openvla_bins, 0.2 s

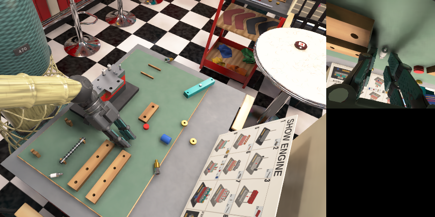R -131 108 759, 55 72 42, 46 -68 57, 25. Base. Camera 724, 10 -59 -80

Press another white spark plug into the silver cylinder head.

128 129 129 128 128 128 56 128 128 128
